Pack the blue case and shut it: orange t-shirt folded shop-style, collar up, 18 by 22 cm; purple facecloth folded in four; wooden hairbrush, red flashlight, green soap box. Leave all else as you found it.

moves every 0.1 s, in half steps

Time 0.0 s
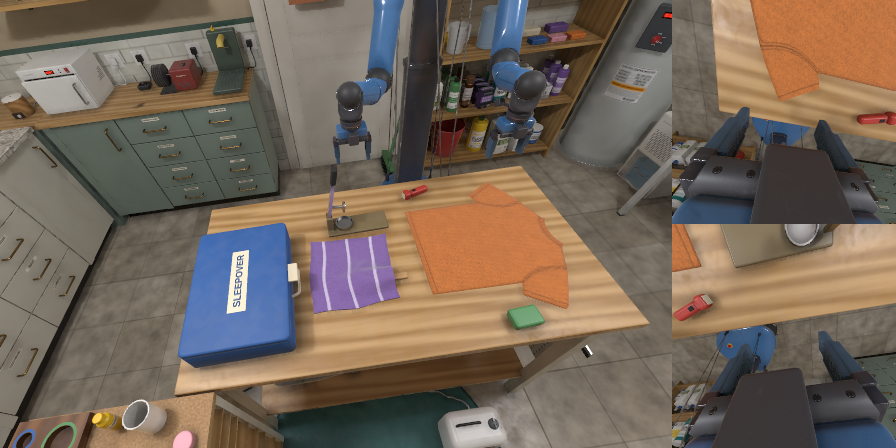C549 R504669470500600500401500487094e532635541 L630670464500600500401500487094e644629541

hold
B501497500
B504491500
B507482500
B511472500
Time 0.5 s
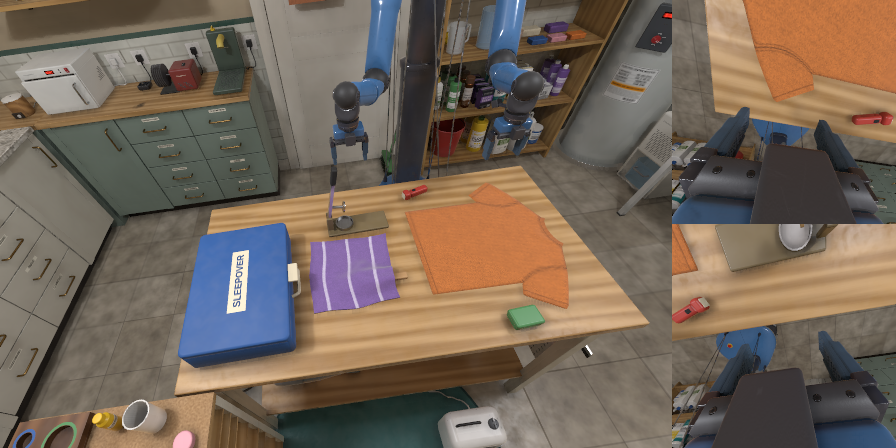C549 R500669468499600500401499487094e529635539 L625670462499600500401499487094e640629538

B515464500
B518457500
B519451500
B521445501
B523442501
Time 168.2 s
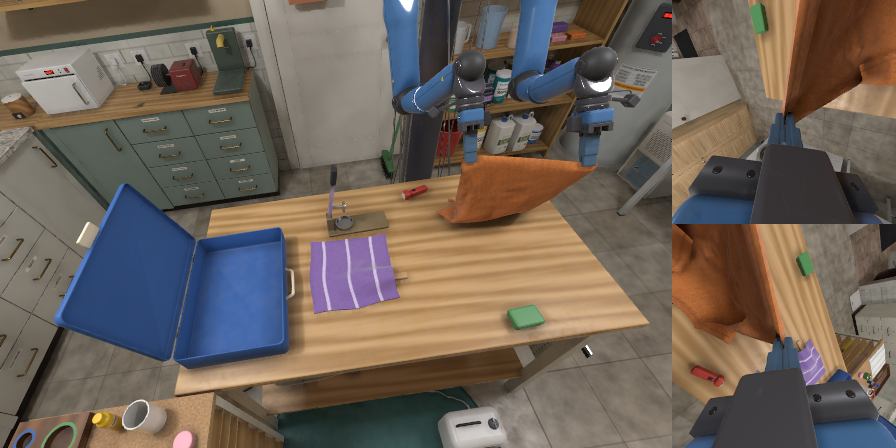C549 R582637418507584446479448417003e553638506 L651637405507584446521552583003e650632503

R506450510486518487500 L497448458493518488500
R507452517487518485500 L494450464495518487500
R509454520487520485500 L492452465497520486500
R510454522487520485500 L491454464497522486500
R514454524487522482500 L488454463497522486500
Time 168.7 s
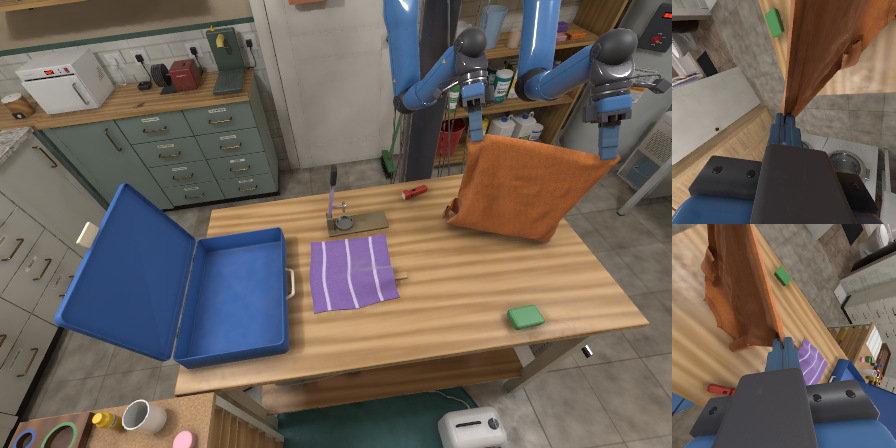C549 R584623422507575434457443430003e555638508 L649623394507580441543551575003e649626491

R516456525487522482500 L487456464497522486500
R518460524487522482500 L482458464497524486500
R519462526488522479500 L480460465497526486500
R522464527488520479500 L480464468498524485500
R524468526490520478500 L479468471498524485500
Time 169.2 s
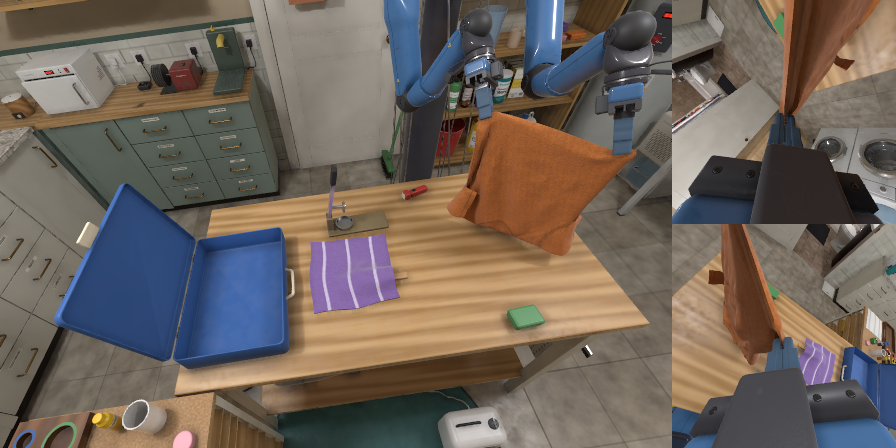C549 R589613428506567426436446446003e557638510 L645613385504578438563546563003e647618481

R524472526492520477500 L475472473496524484500
R525476525494518478500 L475476475497524486500
R525480525494518478500 L472478479498524485500
R526480526495518475500 L471480482498524485500
R526482526495516475500 L470482487497524486500
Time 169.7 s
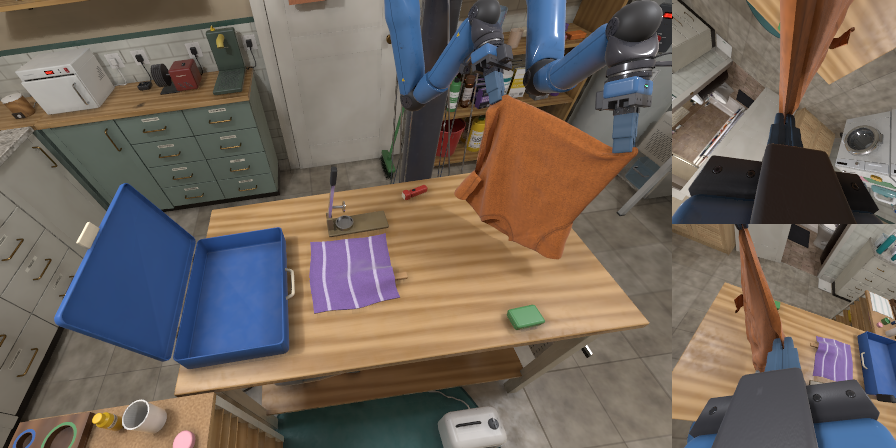C549 R597606436506560420415460464003e561638512 L637606377500577436583535543003e644612475

R526482526495516475500 L466482492497524486500
R527482528497516474500 L463482496497524486500
R526484529497516474500 L464484497496524489500
R526488529499514473500 L462488501496524489500
R528490530499514473500 L459490505497524486500
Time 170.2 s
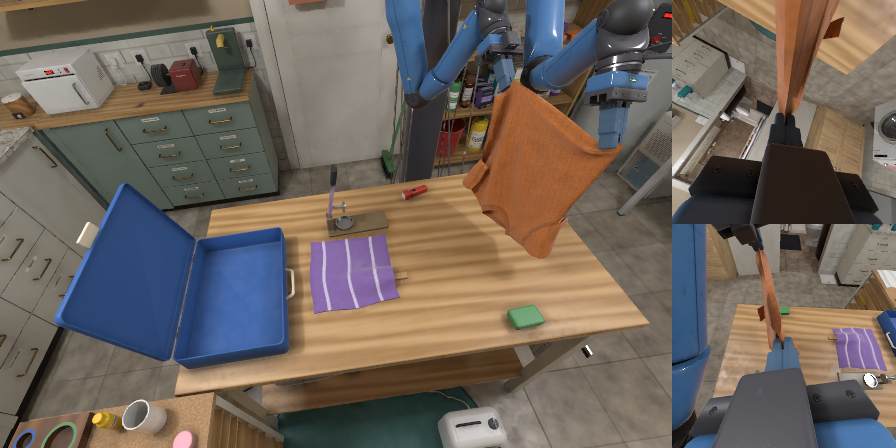C549 R604602443507556417405479478003e565637514 L628602376495576435594526524003e640610474

R529492527501514474500 L459492509495524487500
R528496525501514474500 L460494511496522489500
R516498516500508484500 L476498507498514492500
R504498507
hold
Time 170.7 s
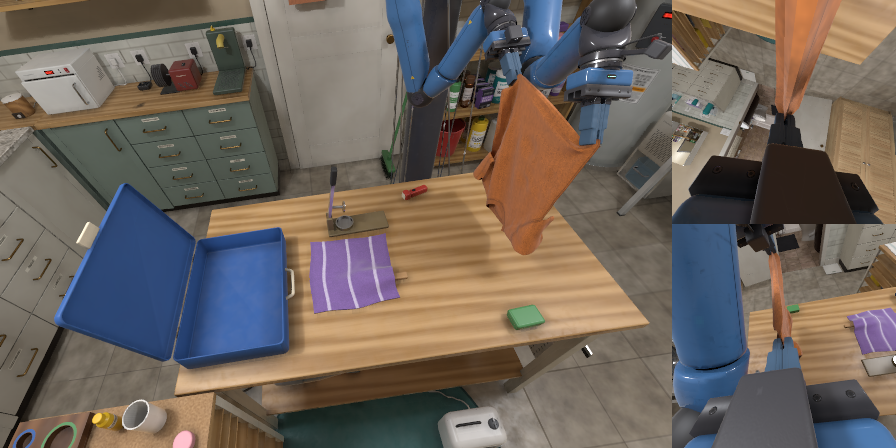C549 R610601448510554417401499488003e567637516 L619600378491575434598517506003e637610474

hold
hold
L500500500
R499498503500500500500
hold
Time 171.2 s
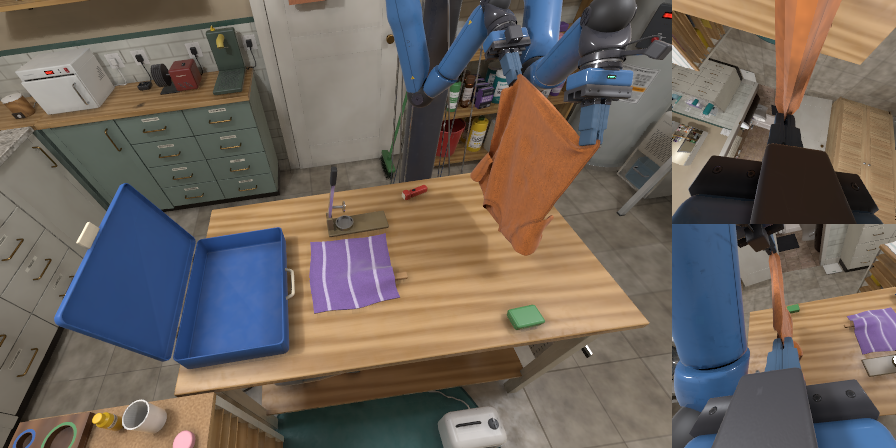C549 R610601448510555417401499488003e567637516 L619600378491575434598517506003e637610474

hold
R500500500
hold
hold
hold
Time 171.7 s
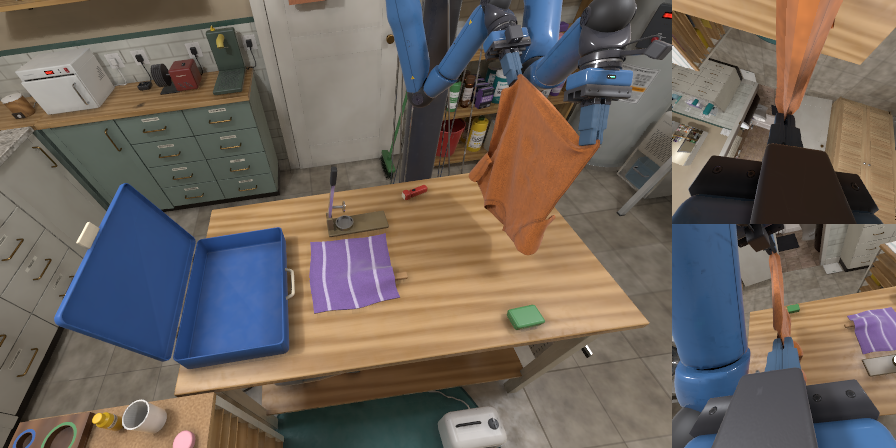C549 R610601448510555417401499488003e567637515 L619600378491575434598517506003e637610474

hold
hold
hold
hold
hold
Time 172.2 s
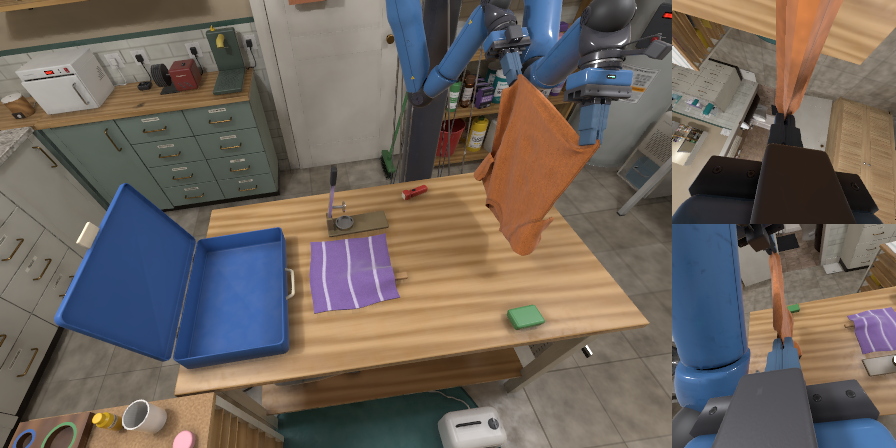C549 R610601448510555417401499488003e567637515 L619600378491575434598517506003e637610474

hold
hold
hold
hold
hold
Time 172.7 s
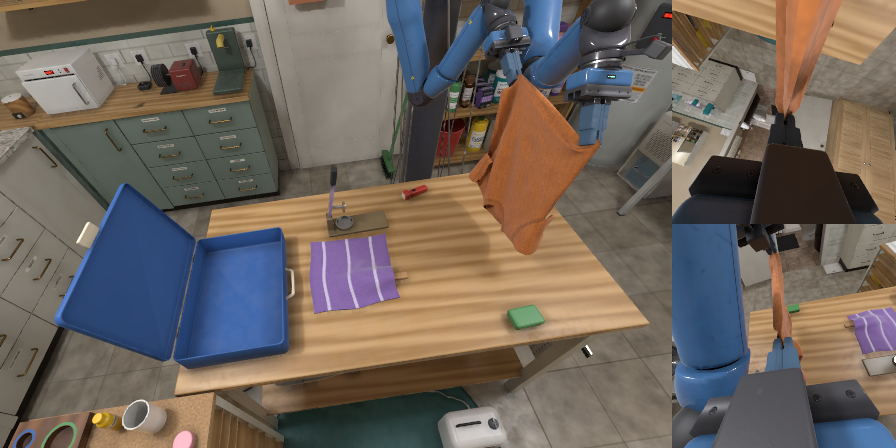C549 R610601448510555417401499488003e567637515 L619600378491575434598517506003e637610474

hold
hold
hold
hold
hold
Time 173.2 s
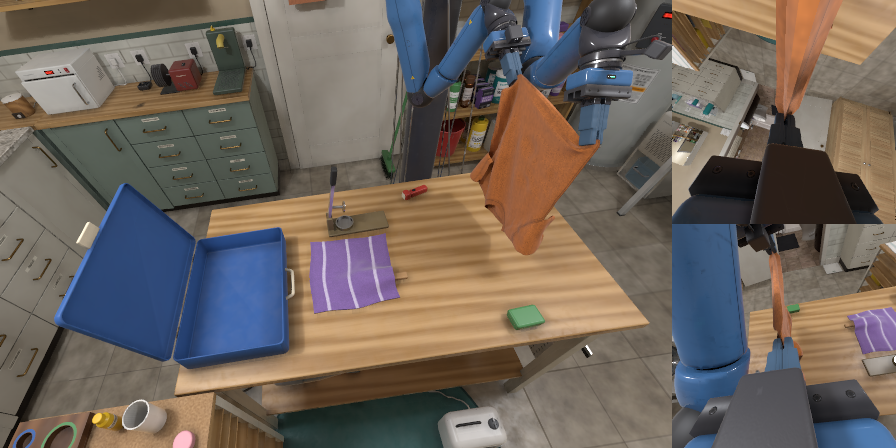C549 R610601448510555417401499488003e567637515 L619600378491575434598517506003e637610474

hold
hold
hold
hold
hold
hold
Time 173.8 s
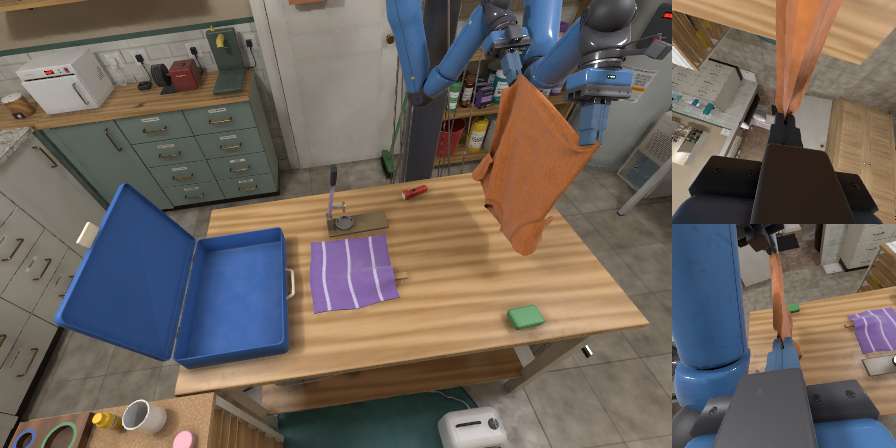C549 R610601448510555417401499488003e567637515 L619600378491575434598517506003e637610474

hold
hold
hold
hold
hold
B500501500
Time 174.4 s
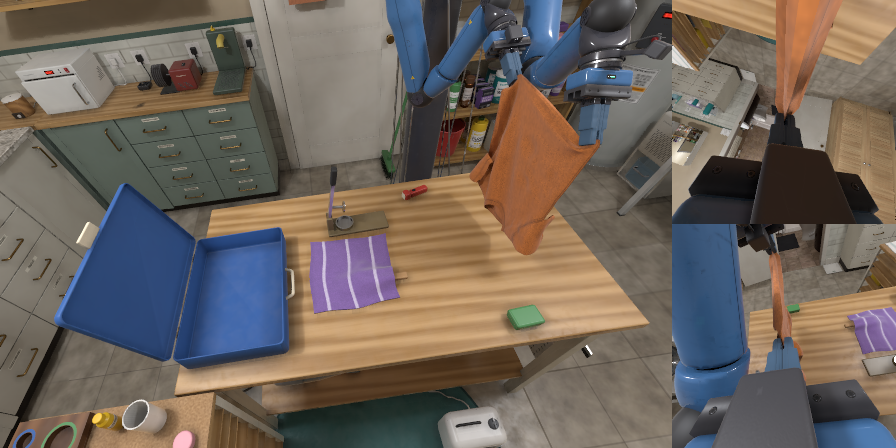C549 R610601448510555417401499488003e567637515 L619600378491575434598517506003e637610474

B500506500
B500511500
B500510500
hold
B500501500
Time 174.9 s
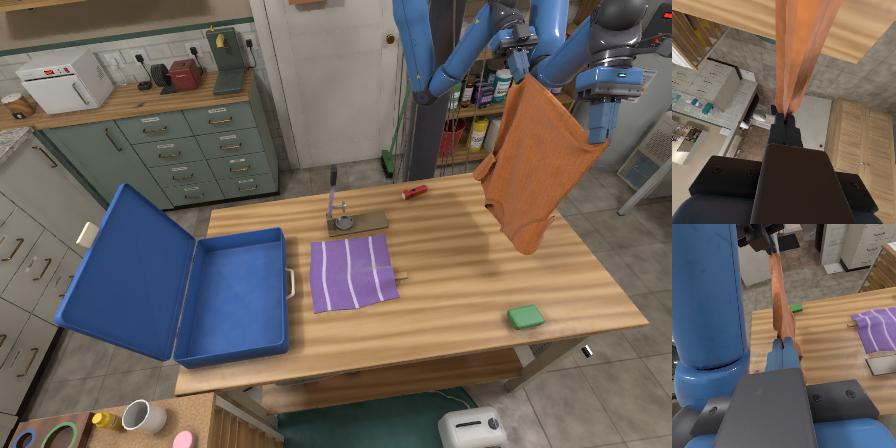C549 R615601449509555417401499488003e571637516 L624600379491575434598517506003e640610475

B500501500
B500502500
B500503500
B500505500
B500506500
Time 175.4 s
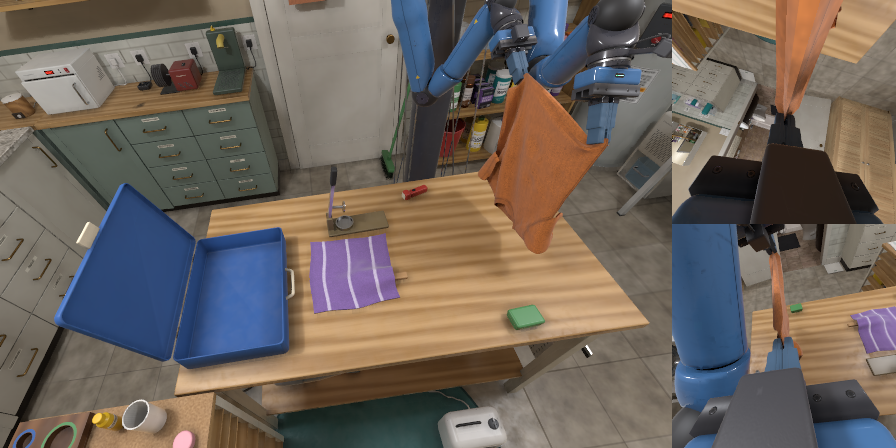C549 R615601449510555417401499488003e572637516 L624600379491575434598516506003e642610475

B500506500
B500507500
B500508500
B500508500
B500508500
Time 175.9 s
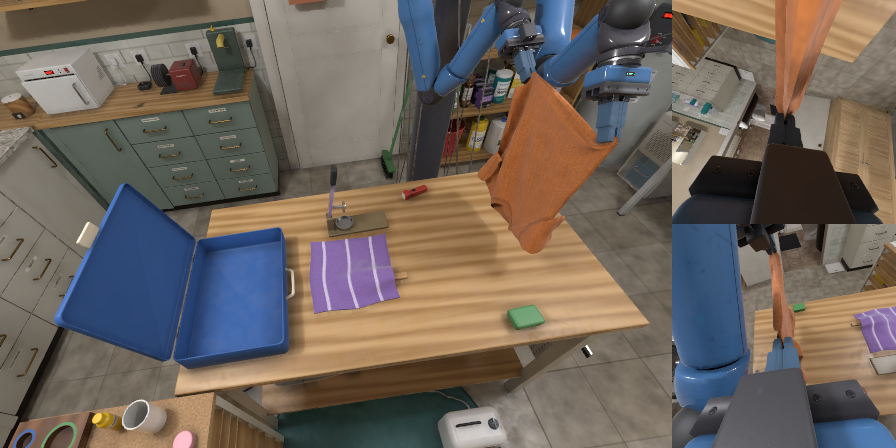C549 R619601449510555417401499488003e576637517 L628600379491575434598517506003e646610476

B500509500
B500509500
B500510500
B500510500
B500511500
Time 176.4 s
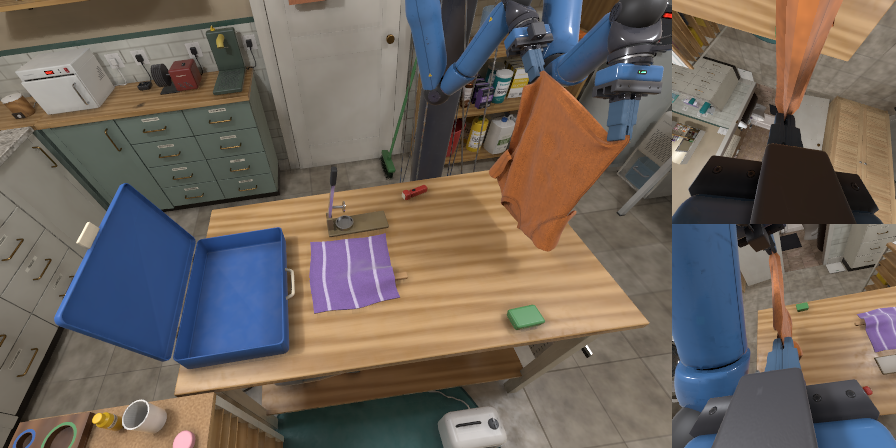C549 R625601450510555417401499488003e582637517 L634600380491575434598517506003e651610476

B500511500
B500510500
B500510500
B500510500
B500510500
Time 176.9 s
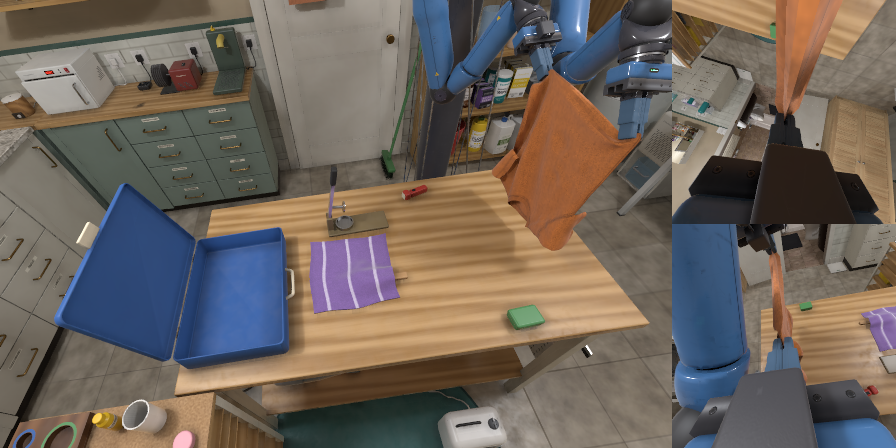C549 R631601451510555417401499488003e587637518 L640600381491575434598517506003e657610477

B500510500
B500510500
B500509500
B500509500
B500508500
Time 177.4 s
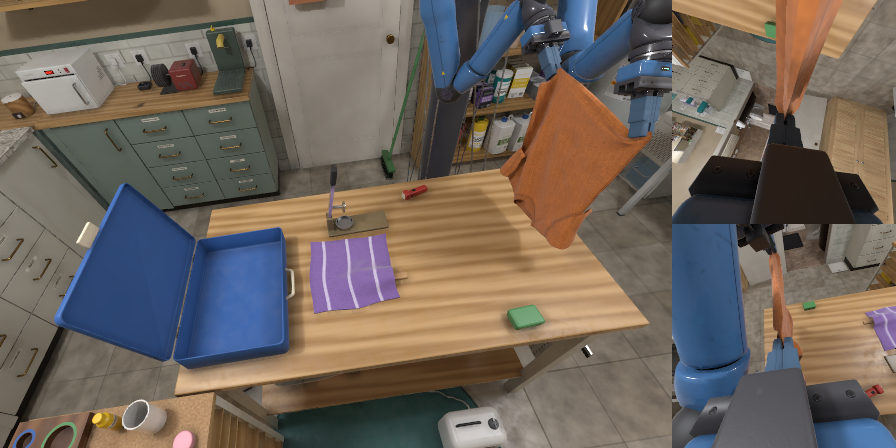C549 R636601451510555417401499488003e593637519 L645600382491575434598517506003e662610478

B500507500
B500506500
B500506500
B500505500
B500505500
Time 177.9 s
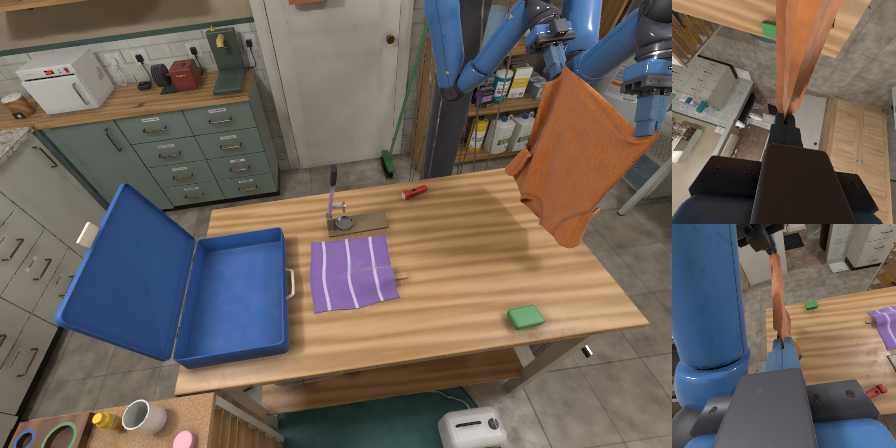C549 R639601452510555417401499488003e596637519 L648600382491575434598517506003e666610478

B500504500
hold
B500501500
hold
hold
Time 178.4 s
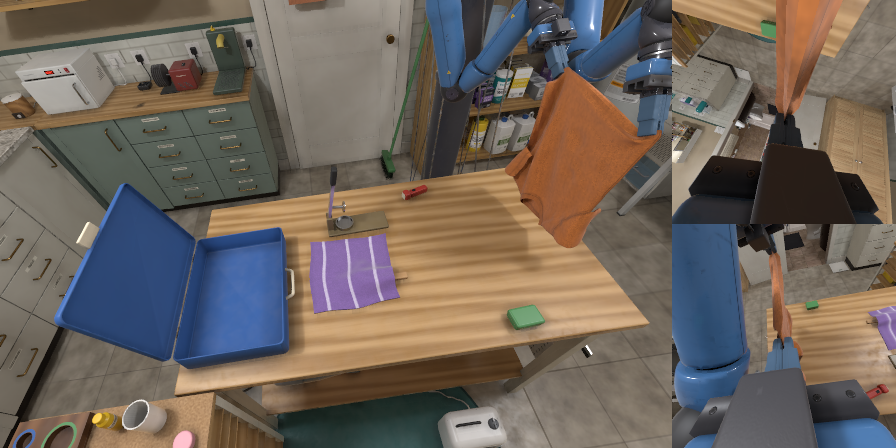C549 R640601452510555417401499488003e597637519 L649600382491575434598517506003e667610478

hold
hold
hold
L500500500
hold
hold
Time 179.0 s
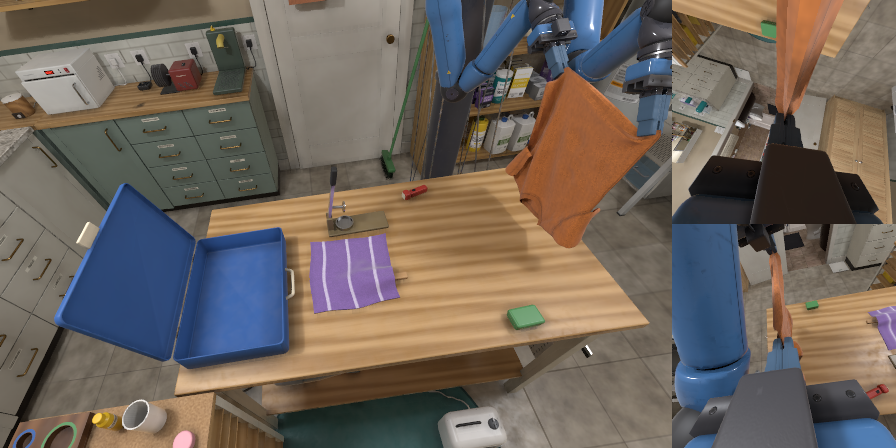C549 R640601452510555417401499488003e597637519 L649600382491575434598517506003e667610478

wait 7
L500500500
hold
hold
hold
hold
B499502500
B493507499
B486514499
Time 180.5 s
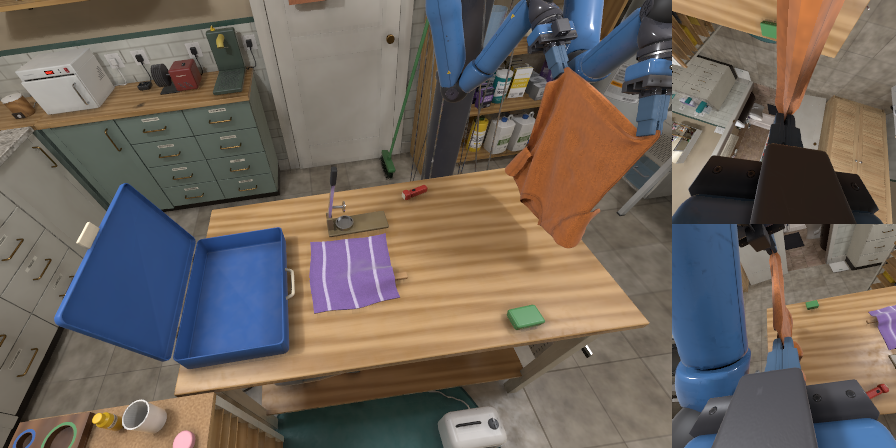C549 R640601452510555417401499488003e598637521 L649601382491575435598517506003e668610480

B484517499
B488513499
B494507500
B499511500
B501523500
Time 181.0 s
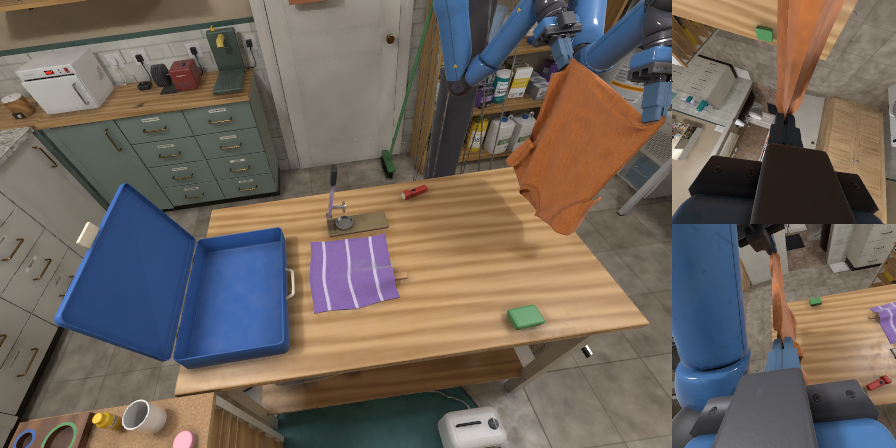C549 R648600461509554416401499488003e605637527 L656599392491575434598517506003e674610486

R497504486 B501535499
B501542500
B501545501
B500542501
L501496506 B499532500
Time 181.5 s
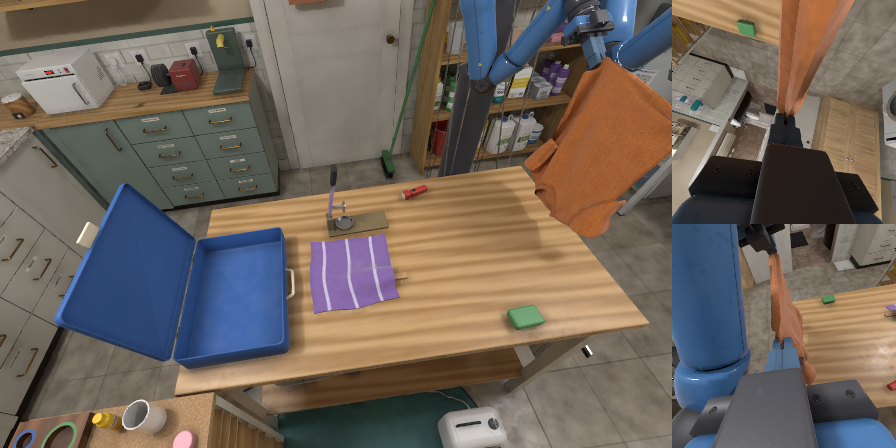C549 R671601462509555417401498488003e627637529 L680600392491575434598518506003e696610488

B500518499
hold
hold
hold
hold
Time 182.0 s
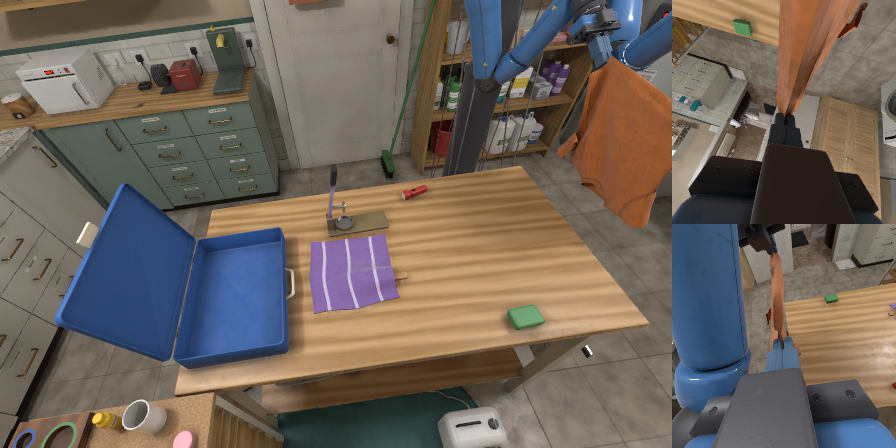C549 R672601461509555417401499488003e631637530 L680601392491575435598517506003e700610488

hold
hold
hold
hold
hold
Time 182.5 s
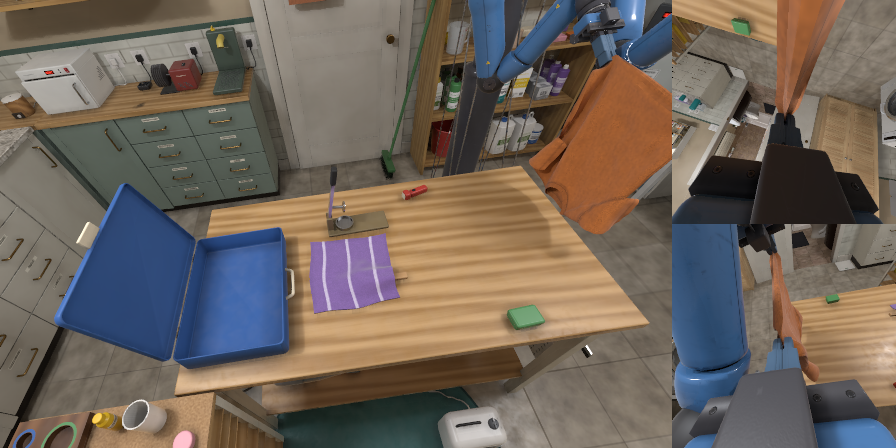C549 R675601462509554417401499488003e631637530 L683600393491575434598517506003e700610489

hold
B500500500
L506498503
hold
hold
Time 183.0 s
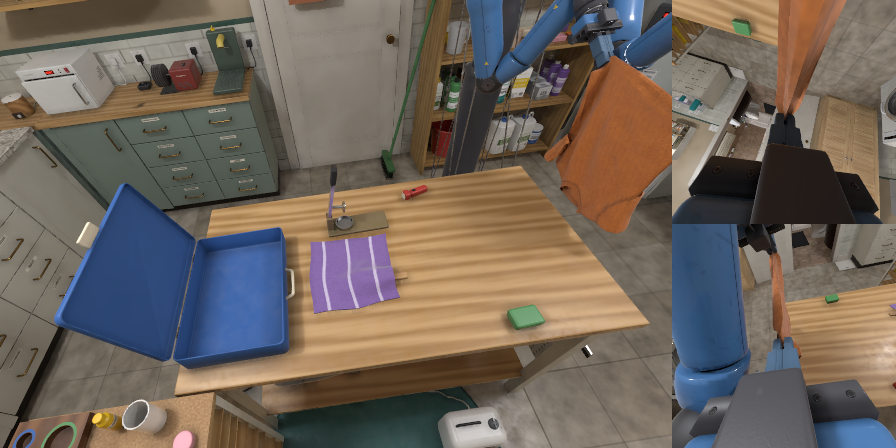C549 R674601462509555417401499488003e631637530 L682600393491575434598517506003e700610489

hold
hold
hold
hold
hold
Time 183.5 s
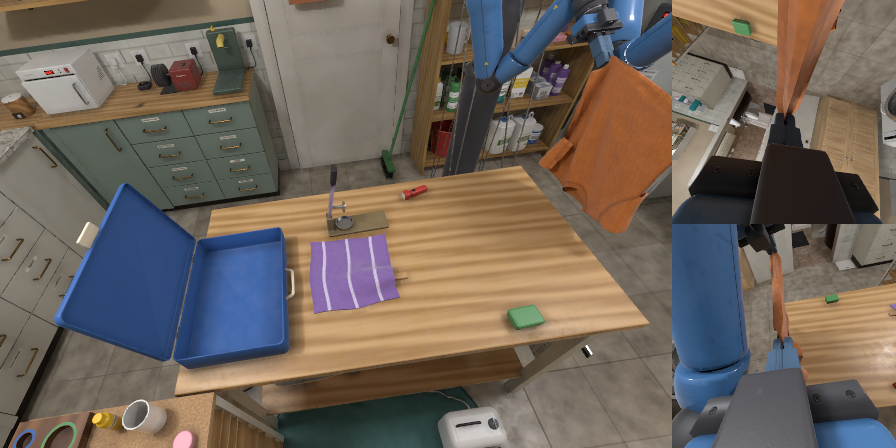C549 R673601462509555417401499488003e631637530 L682600393491575434598517506003e700610489

hold
hold
hold
hold
hold
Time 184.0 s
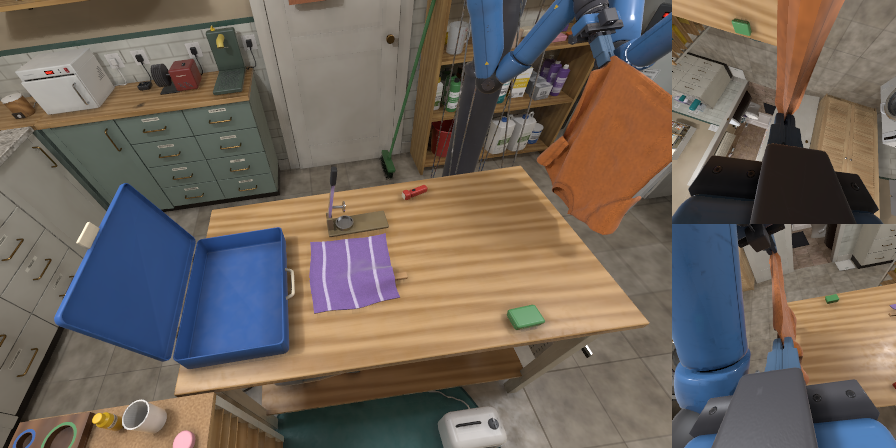C549 R674601462509555417401499488003e631637530 L682600393491575434598517506003e700610489

hold
hold
hold
hold
hold
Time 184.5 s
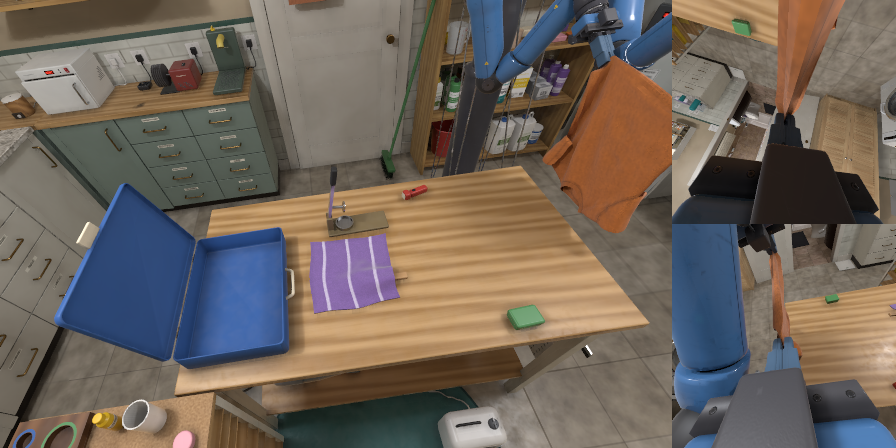C549 R674601462509555417401499488003e631637530 L682600393491575434598517506003e700610489

hold
hold
hold
hold
hold
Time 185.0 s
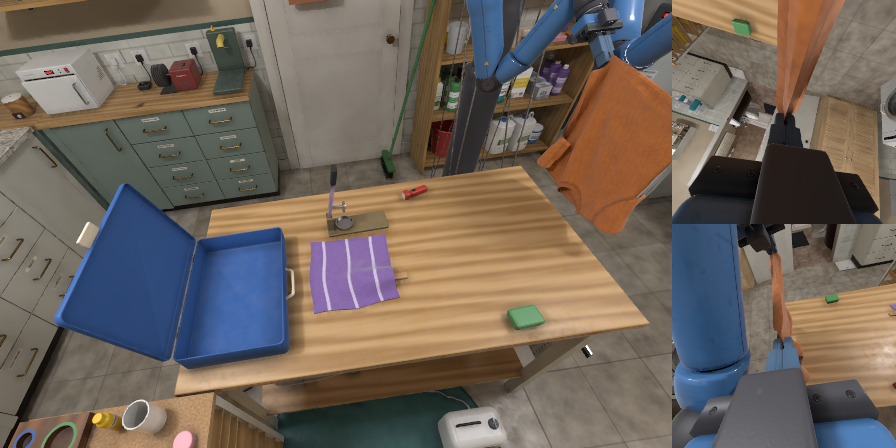C549 R674601462509555417401499488003e631637530 L682600393491575434598517506003e700610489

hold
hold
hold
hold
hold
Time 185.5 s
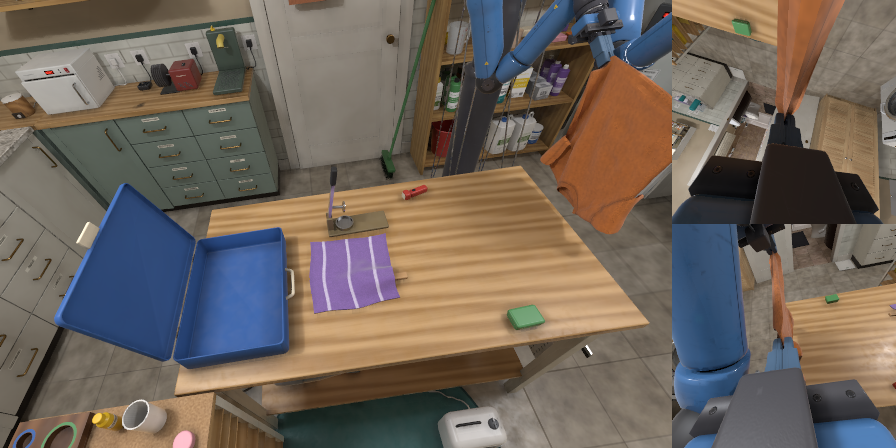C549 R674601462509555417401499488003e631637530 L682600393491575434598517506003e700610489

hold
hold
hold
hold
hold
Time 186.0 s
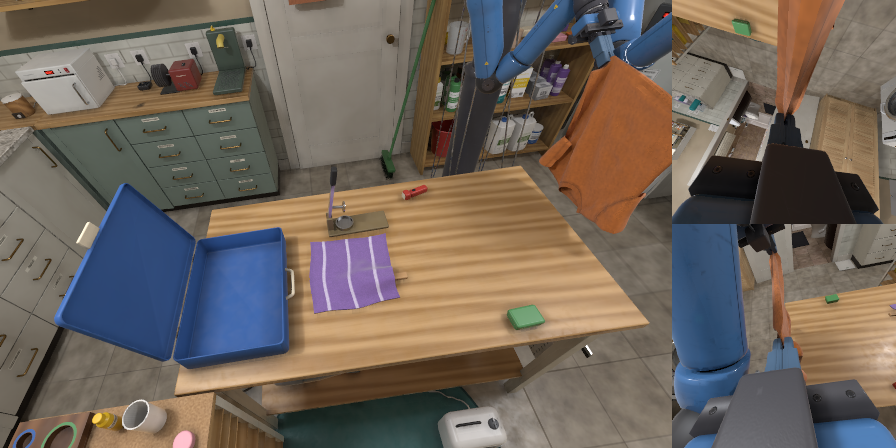C549 R674601462509555417401499488003e631637530 L682600393491575434598517506003e700610489

hold
hold
hold
hold
hold
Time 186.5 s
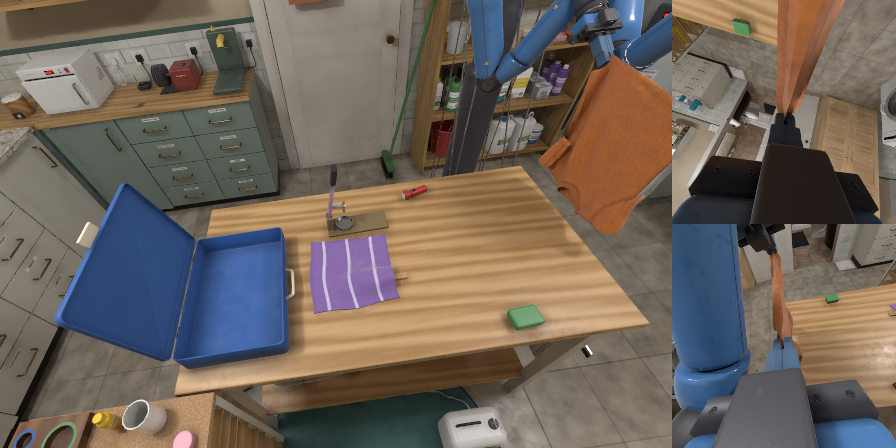C549 R674601462509555417401499488003e631637530 L682600393491575434598517506003e700610489

hold
hold
hold
hold
hold
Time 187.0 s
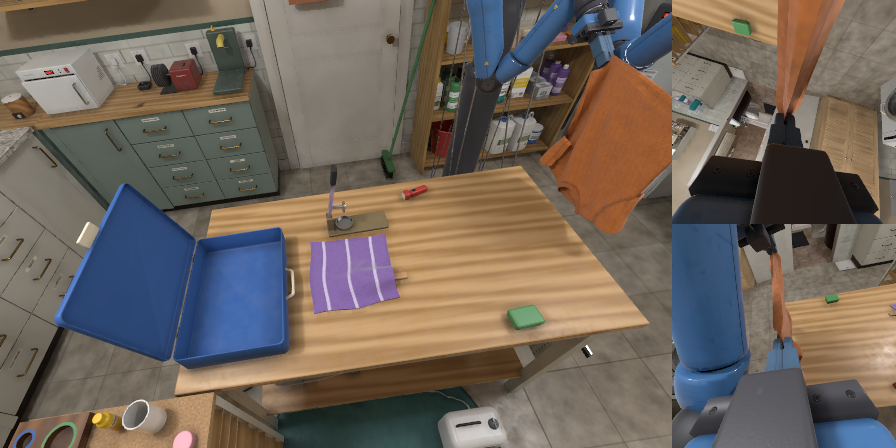C549 R674601462509555417401499488003e631637530 L682600393491575434598517506003e700610489

hold
hold
hold
hold
hold
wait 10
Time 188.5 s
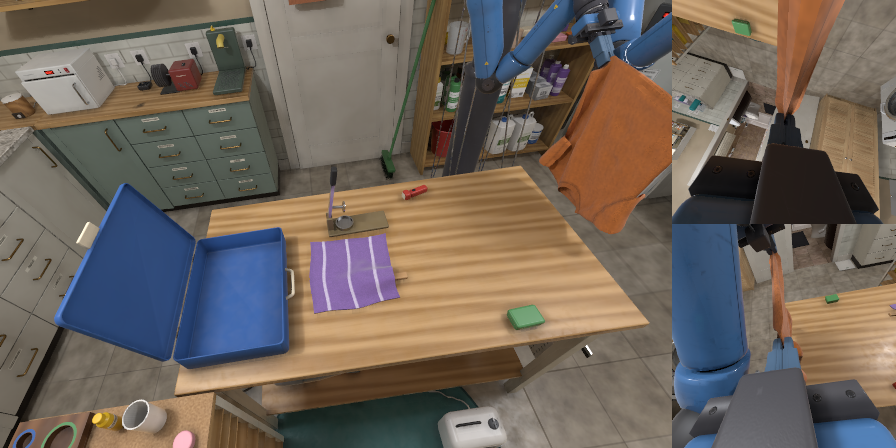C549 R674601462509555417401499488003e631637530 L682600393491575434598517506003e700610489

R488514495503502501500 L489514492
R478528489504502503500 L478530485500500500500
R471534489505500502500 L472536483
R469534490508500502500 L471534484502500499500
R469534494508502502500 L470534487
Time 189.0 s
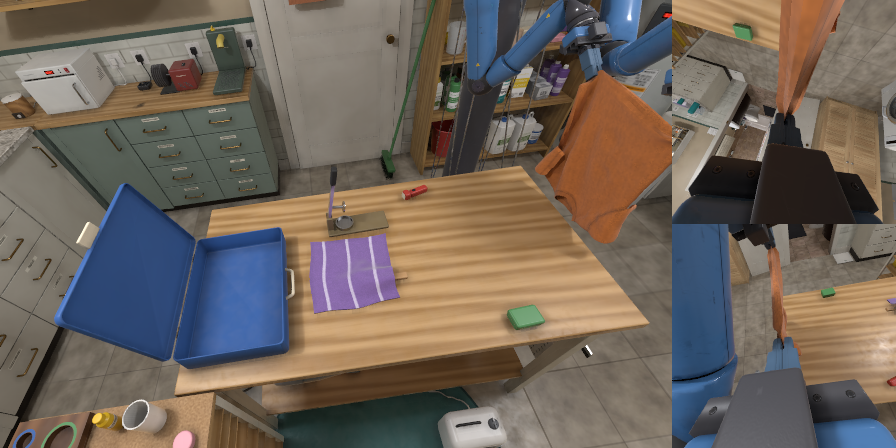C549 R667609459507559420401497489003e624639531 L676609389491576436598517506003e698611489

R470536496510502501500 L472534491503500501500
R470536496512500500500 L471536493
R469536497513500502500 L469536494503502501500
R467538498515500503500 L469538494504502500500
R467538498517500502500 L468538493506500499500
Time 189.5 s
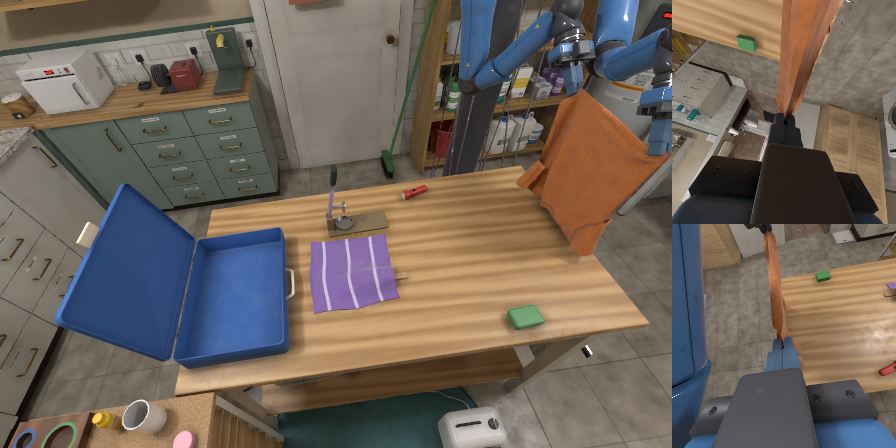C549 R659619458506569428401497489003e617640534 L667619387491579439598517507003e695611490

R467536498516500500500 L468538493
R467536498516500500500 L469536494501500497500
R466538501516500500500 L469536497500498496500
R466538501516500500500 L467536498500498496500
R466538501518500499500 L469536497500500496500
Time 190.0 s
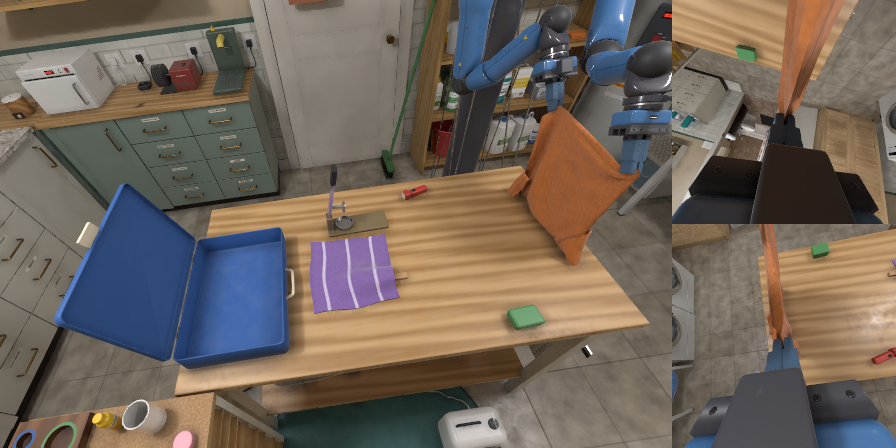C549 R650630457506579439401499488003e612640537 L658630386494580441599514508003e690610491

R466540501518500499500 L467538498500500496500
R466538501516500500500 L469538497499498494500
R466538501516500500500 L467538498497498495500
R466538501518498499500 L466538496
R466538501516498500500 L466536496495500496500
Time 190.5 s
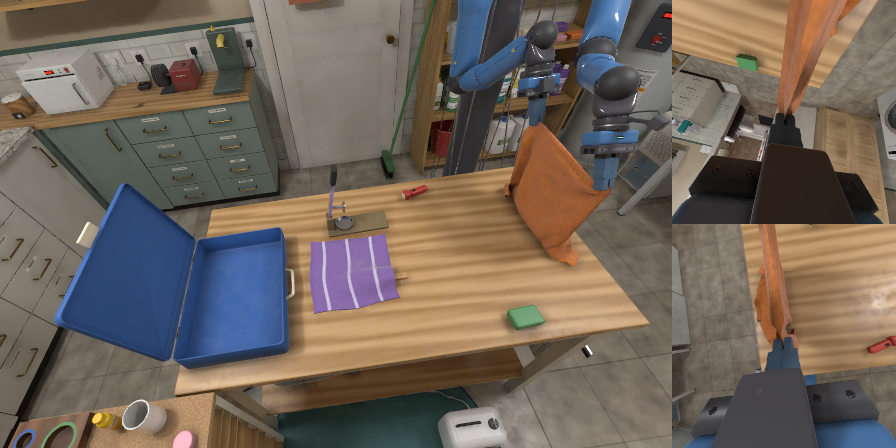C549 R640640456507588452401501487003e609640539 L649641385498580440599510509003e685608492

R466538501514500501500 L467536498493498495500
R466538501513500499500 L468536500494498497500
R466536501512500500500 L467536498495500498500
R466536501510500501500 L467536498493500499500
R468536500510500501500 L468536500493500499500
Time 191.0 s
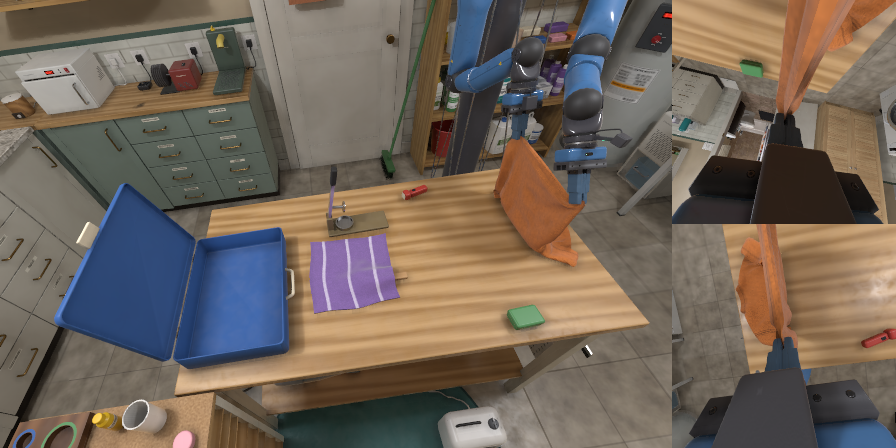C549 R631651456507592462401502487003e608641542 L640651385500576435599508510003e680606492

R468536500507500501500 L469534499493502499500
R468536500505500502500 L469534497491502500500
R470534501504500500500 L471532498492500502500
R482520501 L483518498
hold
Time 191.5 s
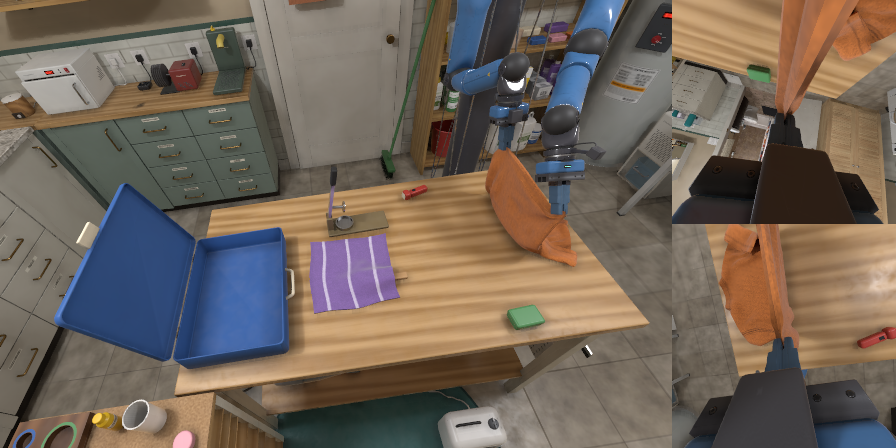C549 R624659456507594466401502487003e608640545 L633659384499573431599509509003e675602491

R499500503
hold
hold
L500500500
hold
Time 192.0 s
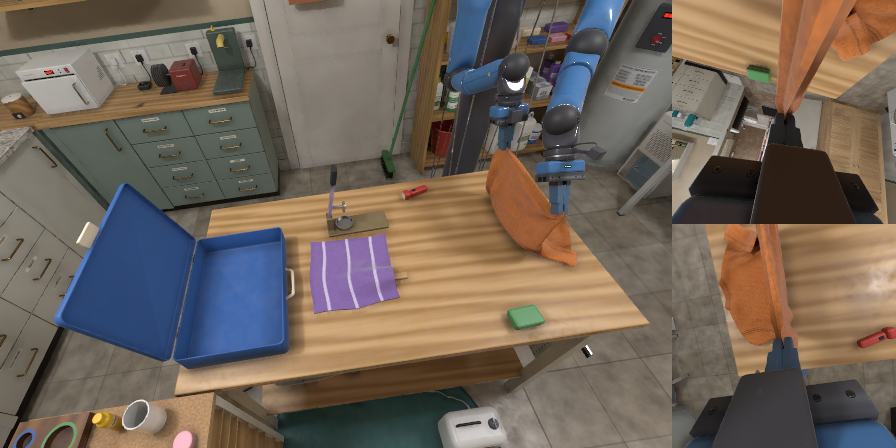C549 R624659456506594466401502487003e608640546 L633659384499573431599509509003e675602491

hold
hold
hold
hold
B500496500
B500486500
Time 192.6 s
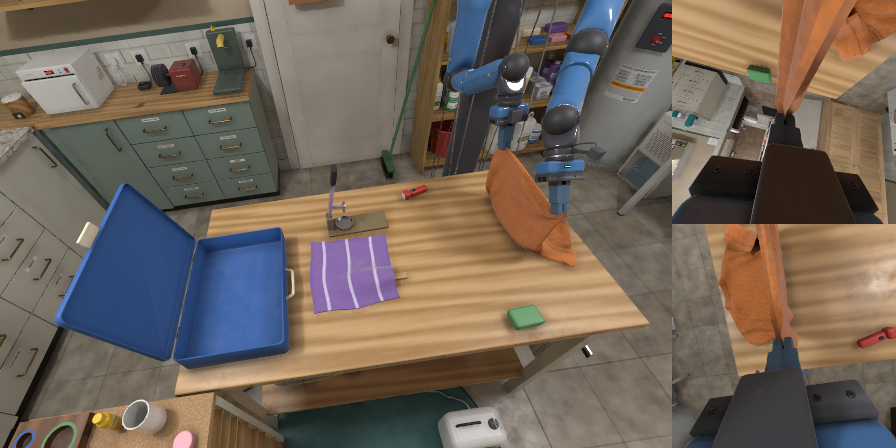C549 R624659456506594466401502487003e607640545 L633659384499573431599510509003e675601491

B499474500
B499464500
B499459500
B500457500
R498500501 B500461500
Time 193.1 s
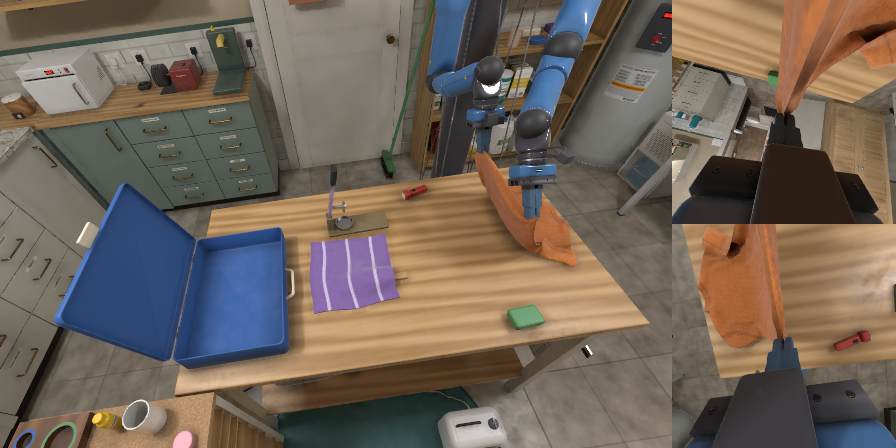C549 R606659454507594466401502487003e588640543 L615659383499573431599509509003e656601489

B499468500
B499479500
B500491500
hold
hold
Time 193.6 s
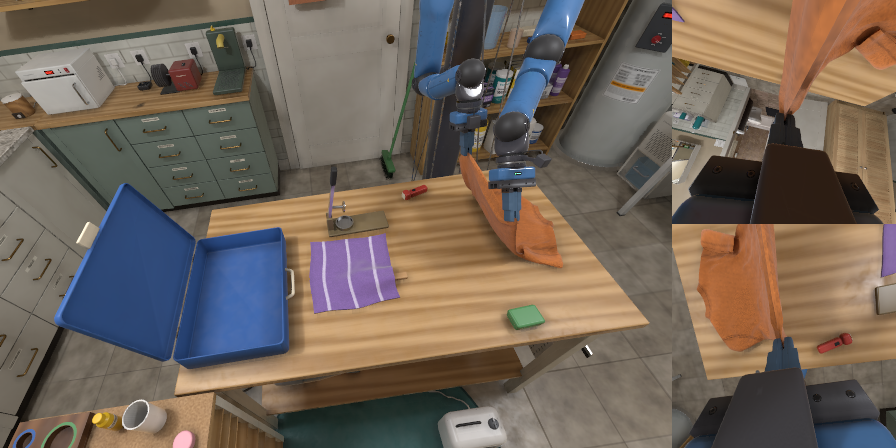C549 R594659452507594466401503487003e578640542 L602659381500573431599509509003e646601488

hold
hold
hold
hold
hold
